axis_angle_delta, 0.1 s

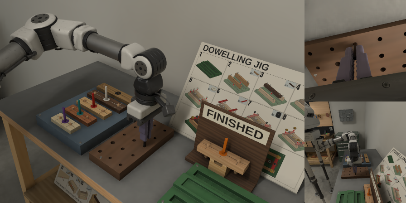R 594 -332 44, 0 1 -100, -99 11 0, 6. Base. Camera 44 -669 571, 73 43 -54, 53 -84 5

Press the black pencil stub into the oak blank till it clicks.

position: 0.1 0.1 1.9; rotation: -0.99 -0.13 0.07 0.1; gripper: 0.0
base: 0.0 0.0 0.0
